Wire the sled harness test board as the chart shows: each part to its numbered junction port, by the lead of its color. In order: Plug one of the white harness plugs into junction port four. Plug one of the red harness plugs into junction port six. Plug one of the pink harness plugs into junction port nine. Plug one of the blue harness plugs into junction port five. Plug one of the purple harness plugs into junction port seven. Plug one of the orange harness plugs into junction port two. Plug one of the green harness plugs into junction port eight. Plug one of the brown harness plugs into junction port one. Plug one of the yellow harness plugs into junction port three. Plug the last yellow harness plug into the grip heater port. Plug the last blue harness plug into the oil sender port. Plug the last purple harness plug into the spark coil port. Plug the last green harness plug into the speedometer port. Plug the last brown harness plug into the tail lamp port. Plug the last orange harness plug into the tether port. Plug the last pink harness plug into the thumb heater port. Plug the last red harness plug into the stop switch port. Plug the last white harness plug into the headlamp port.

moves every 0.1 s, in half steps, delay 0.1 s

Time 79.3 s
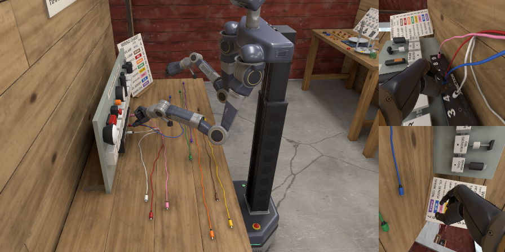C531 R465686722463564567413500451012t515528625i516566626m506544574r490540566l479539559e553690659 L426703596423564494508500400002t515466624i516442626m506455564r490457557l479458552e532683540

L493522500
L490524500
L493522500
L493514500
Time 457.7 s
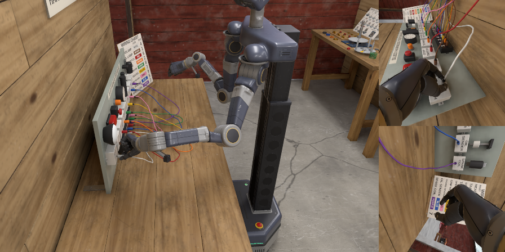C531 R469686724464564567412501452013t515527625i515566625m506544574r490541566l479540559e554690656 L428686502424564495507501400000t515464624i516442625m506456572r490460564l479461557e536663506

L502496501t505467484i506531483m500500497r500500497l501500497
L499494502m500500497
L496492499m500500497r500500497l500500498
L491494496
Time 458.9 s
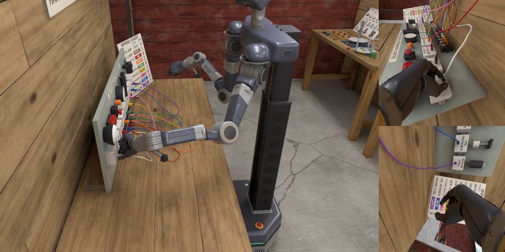C531 R470686724463564567412500452013t515527625i515566625m506544574r490541566l479540559e553690656 L426686502424565496506501400000t517462624i516441625m507455563r490458556l478459551e532660505

L493498495
L502500501t501476489i504526488r500499500
L502498501t500491497i501509497
L500498500t501500500i500499500r500501500
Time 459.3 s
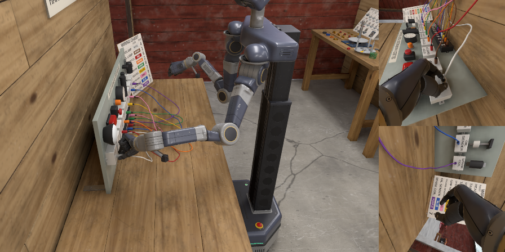C531 R469686724464564567412501452013t515527625i515566625m506544574r490541566l479540559e553690656 L427686502424564495507500400000t517463624i517441625m507455563r490457556l478458551e534662506

Lt501502500i500498500r500501500
Lt501503500i500497500
Lt500503500i500497500
hold
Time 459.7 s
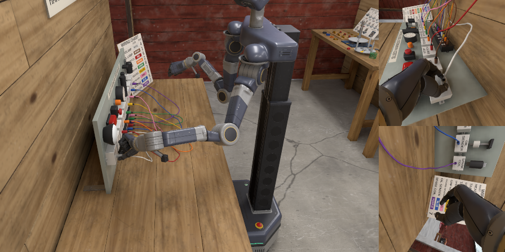C531 R469686724464564567412501452013t515527625i515566625m506544574r490541566l479540559e554690656 L426686502423564495507500400005t518466624i516437625m507455563r490458556l478459551e534662506

Lt499503500i499499500m500501503r500501502l500501501
L504494501t498503500m500501507r500502503l500501503
L512478501t498503500m500502507r500501506l501503504e510496490
L518464503t498503500i499499500m500500506l501501506
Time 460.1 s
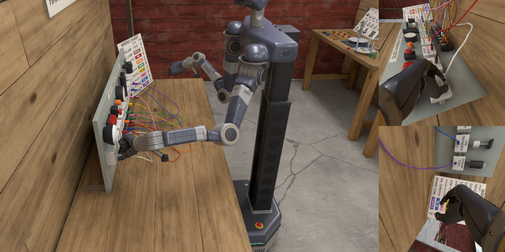C531 R470686724464564567412501452013t515527625i515566625m506544574r490541566l479540559e554690656 L427684502423564495507501400008t516469624i516436625m507457568r490460560l478460553e535661505

L515470503m500500505r500500503l500500504
L509484501m500499503r500500502l500500503
L503492500m500500502r500500502
Lm499500502r500500502l501500502
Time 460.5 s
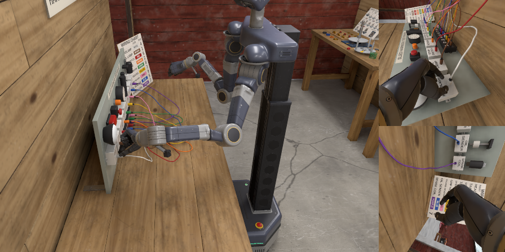C531 R470686724464564567412501452013t515527625i515566625m506544574r490541566l479540559e553690656 L429680502423564495507500400010t515471624i515435625m507456573r490460563l478461558e536661504

Lr500500502
Lr500500502
L506496502500498500500t500501501i500499500l500500501
L522490503500488500500
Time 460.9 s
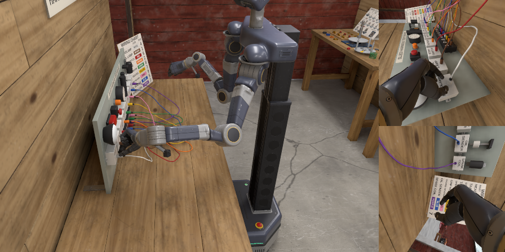C531 R470686724464564567412501452013t515527625i515566625m506544574r490541566l479540559e553690656 L429680502424564495508501400011t515472624i515434625m506457574r490460566l479461559e537661504

L541482507500478500500t500501500
L556480508500472500500
L561480504500468500500
L559490495500468500500
